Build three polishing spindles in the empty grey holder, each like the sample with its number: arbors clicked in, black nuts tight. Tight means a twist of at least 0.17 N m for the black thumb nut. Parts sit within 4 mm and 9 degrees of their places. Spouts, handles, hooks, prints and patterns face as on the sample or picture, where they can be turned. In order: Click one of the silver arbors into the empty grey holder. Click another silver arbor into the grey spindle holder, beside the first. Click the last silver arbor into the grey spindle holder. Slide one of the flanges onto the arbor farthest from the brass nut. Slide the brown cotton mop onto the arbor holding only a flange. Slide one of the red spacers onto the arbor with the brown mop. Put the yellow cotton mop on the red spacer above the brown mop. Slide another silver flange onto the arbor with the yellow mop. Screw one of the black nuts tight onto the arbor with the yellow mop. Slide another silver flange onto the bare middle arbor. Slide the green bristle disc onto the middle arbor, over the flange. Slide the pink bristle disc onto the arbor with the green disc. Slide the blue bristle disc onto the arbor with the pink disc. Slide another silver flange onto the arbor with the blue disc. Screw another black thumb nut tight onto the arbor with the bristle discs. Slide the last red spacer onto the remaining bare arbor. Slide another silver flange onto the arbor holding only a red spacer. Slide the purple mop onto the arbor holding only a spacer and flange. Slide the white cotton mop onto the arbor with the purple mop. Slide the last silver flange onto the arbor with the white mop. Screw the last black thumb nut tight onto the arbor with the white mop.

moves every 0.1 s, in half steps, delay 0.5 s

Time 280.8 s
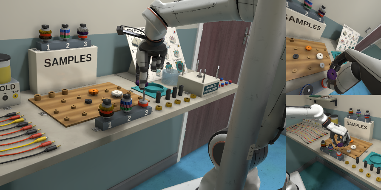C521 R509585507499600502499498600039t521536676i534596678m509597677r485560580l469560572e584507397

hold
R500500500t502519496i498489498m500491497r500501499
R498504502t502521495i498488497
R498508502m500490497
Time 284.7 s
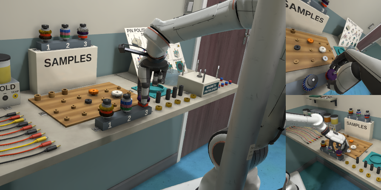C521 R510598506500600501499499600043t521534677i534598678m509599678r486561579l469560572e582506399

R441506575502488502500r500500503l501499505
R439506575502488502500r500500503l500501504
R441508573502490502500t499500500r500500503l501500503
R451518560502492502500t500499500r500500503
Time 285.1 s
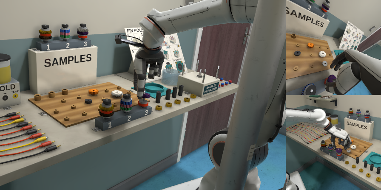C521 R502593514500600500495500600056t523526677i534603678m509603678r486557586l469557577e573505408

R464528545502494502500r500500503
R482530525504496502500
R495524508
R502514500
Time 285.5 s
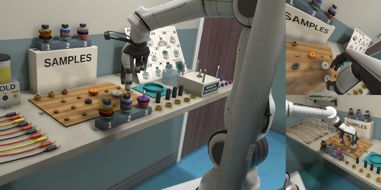C521 R489594530500600499486501599050t522531676i534603678m509603678r486557591l469556583e561505423

hold
hold
R502498498
R502500498
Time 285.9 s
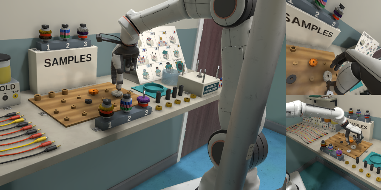C521 R483600539500600500482500598051t521531676i534603678m509603678r486557594l470555585e555507430

R502506498
R502516498
R502524498
R500528500
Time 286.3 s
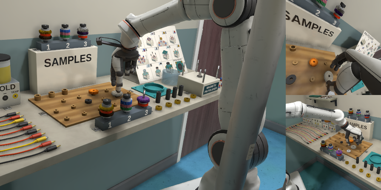C521 R483601539500600500482499598051t521530676i534603678m509603678r486557594l470555585e555507430

R502524500
R502518498
R502510498
hold
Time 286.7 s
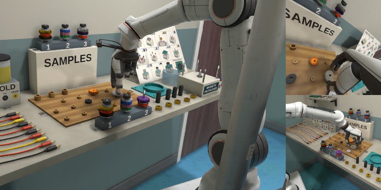C521 R483605539500600500482500598051t521530676i534603678m509603678r486557594l470555585e555507430

hold
hold
Rt500504500i500494500m500496500
hold
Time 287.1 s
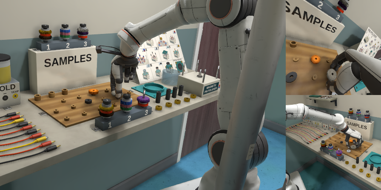C521 R483609539500600500482500598051t521530676i534603678m509603678r486557594l470555585e554508432

Rt500504500i500494500m500496500
Rt500504500i500494499m500496500
Rt500499500i500497500m500495500
Rt500501500m500501500
Rt500507499i499497499m500499499r500500498l500500498
Rt501513497i499494498m500496498r500500496l500500496
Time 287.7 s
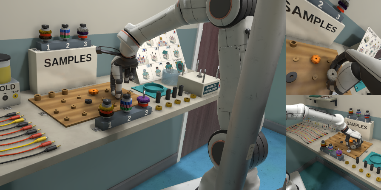C521 R483609539500600500482499598043t522534676i534597678m509599678r486557594l470555585e554508432

Rt501516497i499493498m500493498r500500496l501500496
Ri499492498r500500496l501501496
R502492498i499491498r500500496l501501496
R502480498r500500496
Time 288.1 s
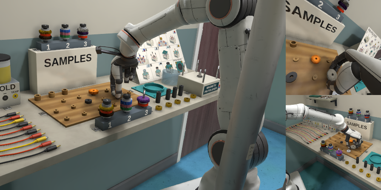C521 R483609539500600501482499598042t521533677i534595679m509598678r486557594l470555585e554508432

R511466489t502514497r500501496l500501497
R527456472r500501496l500501497
R542450454
R551448440r499501496l500501497
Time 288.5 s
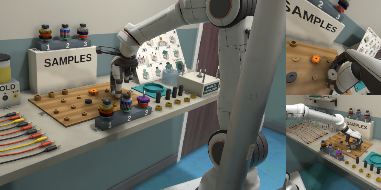C521 R483609539500600500482500598039t521536676i534595678m509597678r486557589l470556580e554508432

R556450433
R558452431
R560450431r500502499l500501499
R560450431
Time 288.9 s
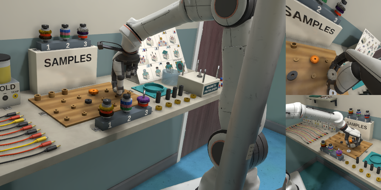C521 R486602535499600501482499598039t521535676i534595678m509597677r486558584l470557575e560506424

R556462435
R549480442r499502499
R536500459
R518516481
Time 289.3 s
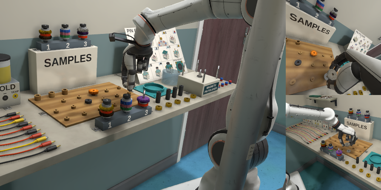C521 R498591520499600502482498598039t521535677i534595678m509597677r486559581l469558573e574505407

R505520494
R500512500
hold
hold
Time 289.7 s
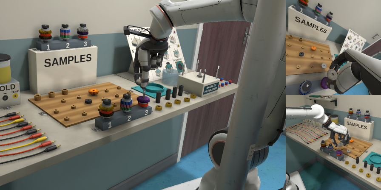C521 R509584507499600502482498598039t521535677i534594678m509597677r486561580l469559572e585508393

hold
hold
hold
R500500502
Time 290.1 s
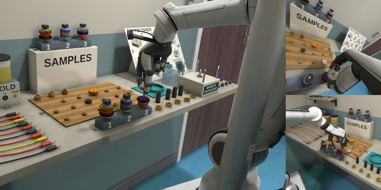C521 R510588506500600501482499598039t521535677i534594678m509597677r485561579l469559572e584508393

hold
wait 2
R502502500t503521495i498489497m499491497
R500506500t503522494m499490497
R500508502t503523494i498488497m499489497
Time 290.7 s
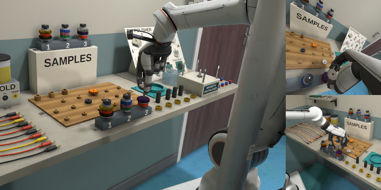C521 R510588506500600500482499598039t521535677i534594678m509597677r485561579l469559572e584508394

R500506502
R500506500
R500506498
R502508500
R502508500
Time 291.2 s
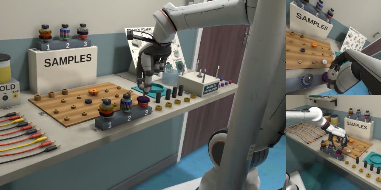C521 R510589506500600500482499598038t522536676i534595678m508597677r485561579l469559572e584507394

R502510500
R500510500
R500512500
R502510500
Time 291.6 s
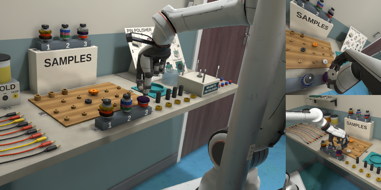C521 R510590506500600501482499598038t522536676i534595678m508596678r485561579l469559572e584507394

R502510500
R500510500
R500510500
R502510500
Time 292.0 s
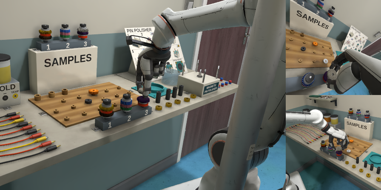C521 R510592506500600501482499598038t522536676i534595678m508596678r485561579l469559572e583507395

R502510500t501522494
R500510500
R500506500
hold
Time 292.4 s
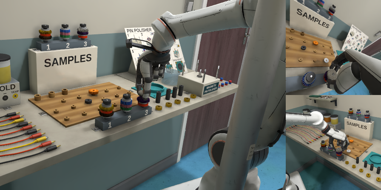C521 R510595506500600501482499598038t522536676i534595678m508596678r485561579l469559572e583507395

R502500498
hold
hold
hold
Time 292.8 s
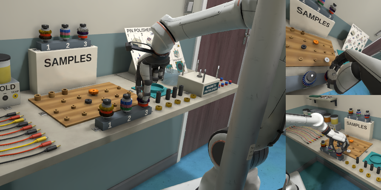C521 R509597506500600500482500598038t522536676i534595678m508597678r485561579l469559572e582507396

hold
Rt501518496i499490498m500491497
R502498500t500507499i499496499m500497499
R502496500t500499500i500501500m500501500
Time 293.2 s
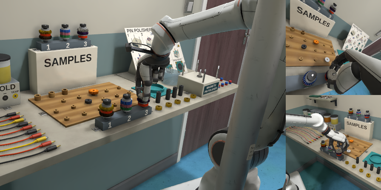C521 R510597506500600501482499598038t522536676i534595678m508597678r485561579l469559572e583507396

R500494500t500499500m500501500
R500486500t500499500i500502500m500502500
R500476504500498500500t500498500i500502500m500502500
R491456515500494500500t500497500i500504500m500503500
R479444530498490500500i500502500
R461454555500480500500
R450482572500474500500i500502500r500499502l500499502
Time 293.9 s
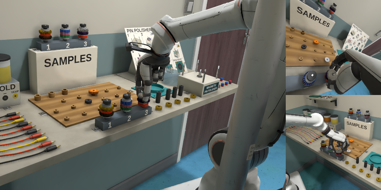C521 R510596506500600500482499598042t521534677i534596678m508598678r485561579l469559572e583507395

R450516572500474500500t500501500r500500505l500499505
R456538564500478502500r501498506l500498504
R472556542502486502500r501495506l501498507
R488564521504492502500r500497507l501499505
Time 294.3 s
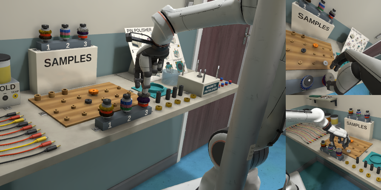C521 R506587511500600500476500597049t521531677i534600678m508601678r485561579l469559572e579506400

R497556506r500499507
R500536500l501500502
R502518498r500500503l501500502
hold
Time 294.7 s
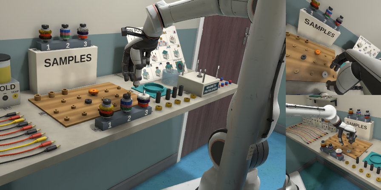C521 R496591525501600499459501591049t521531677i534602678m508602678r486560585l468557577e568504414

R502500498l500499502
hold
hold
hold
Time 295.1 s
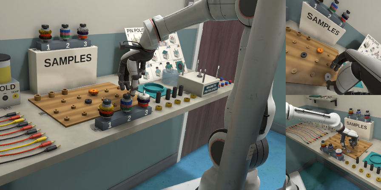C521 R495601527500600500457500590049t521532677i534602678m508602678r486557593l469557582e567504417

R502508498t500505500i500494500m501495500l501500500
R502518498
R500528500t500505500m500495500
R500530500t500505499i499497499m500497499r500500499
R502528498t500501500i500499500m500499500r499500500
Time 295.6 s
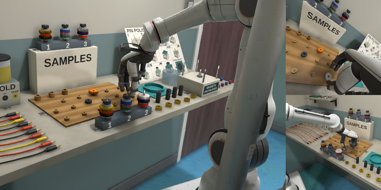C521 R495602527500600501457499590049t521532677i534602678m508602678r486557594l469555584e567504417

R502520498
R502508500i500501500
hold
hold
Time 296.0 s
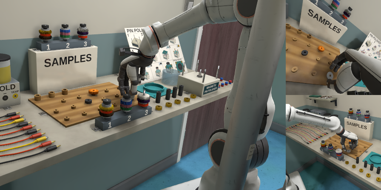C521 R495607527500600501457500590037t522538676i534595678m509596678r486557594l470556584e565505418

Rr501500500
Rt500503500i500498500m500497500
Rt500505500i500496500m500495500
Ri500496500m500495500
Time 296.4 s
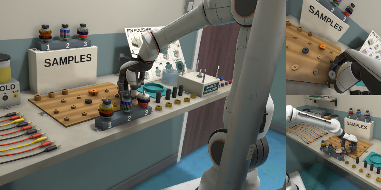C521 R495610527500600501457499590037t521537677i534596678m509596678r485557594l470556584e565505419

Rt500504500i500496500m500495500
Rt500499500i500496500m500499500
Ri500496500
Ri500495500
Rt500505499i500499500m500497499
Rt501511498i499499499m500495498r499501497l500500498
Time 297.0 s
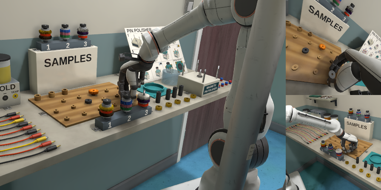C521 R495610527500600501457499590029t522541677i534592678m509591678r486557594l470556584e565505419

Rt501513497i499498499m499494498r500500496l501500496
Ri499496498r500500496l501501496
R500488498i499495498r500500496l501501496
R502470498m500494498r500500496l501501496
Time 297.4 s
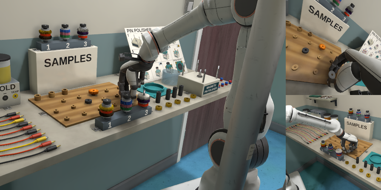C521 R495610527500600501457499590028t521540677i534588678m509590678r486557594l470556584e565505419

R504444496t500509498r500501496
R507426493r500501496l500501497
R516418477t500510497i500495499r499501496l500501497
R529420462t500512497i500494499m500494498r499501496l500501497
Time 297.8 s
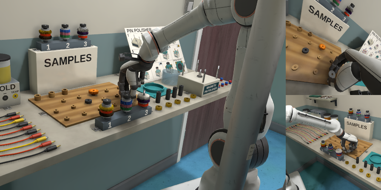C521 R495610527500600501457500590025t522543676i533589678m508590678r486557590l470556580e565505419

R543434444498500500500t500514497i499493499m500493498r499501497l500501497
R552452430t500514496m500492497r500502498
R552478430r500502498l500501499
R546498438t501514496i499493498l500501499
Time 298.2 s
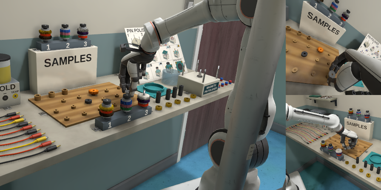C521 R496597526500600501457499590025t522543676i533589677m509589678r486558584l470558576e570504412

R527516462r499502499
R511524487
R504520498
R502508500t500509498i499496498m500494498r500501499
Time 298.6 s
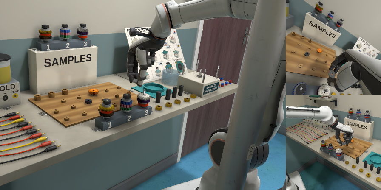C521 R505584513499600501457498590024t521543676i534588678m509589678r486559581l469559573e580506396

hold
hold
R500502500t501514496i499494498m500493497
R500506502t501515496i499493499m500492497
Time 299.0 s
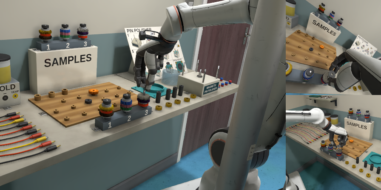C521 R510588506500600501457499590024t521543676i534588678m509589678r485561580l469560572e583508391

R502508502
R502508500i499493498
R502506500
R502506500
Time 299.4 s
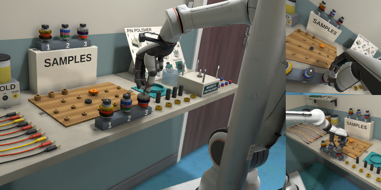C521 R510588506500600500457500590025t521542676i534588677m509589678r486561579l469560572e582508391

R502508500
R500510500
R500508500
R500508500
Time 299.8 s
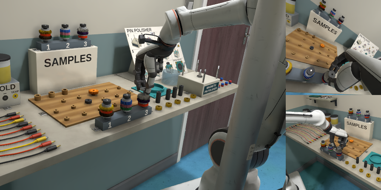C521 R510590506500600500457500590024t521543676i534588678m509589678r486561579l469560572e582508392

R502506500
hold
Rt502517495i499492498m499491496
Rt502520495i498491498m499490496
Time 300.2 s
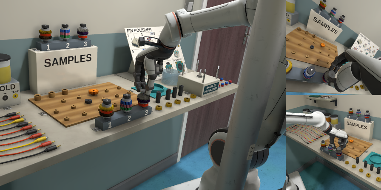C521 R510592506500600500457500590024t521543676i534588678m509589678r486561579l469560572e582507392

Rt502522494i498490497m499489496
Rt501517496i498492498m500491497
Rt500506498i500497499m500497499
Rt500499500i501500500m500501500
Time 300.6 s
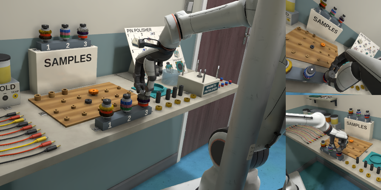C521 R510593506500600500457500590024t521543676i534588677m509589678r486561579l469560572e582507392

R500500498t500499500i500501500m500501500
R500498498t500499500i500502500m500502500
R500490500t500498500i500503500m500503500
R496482502500502500500t500496500i500504500m500504500
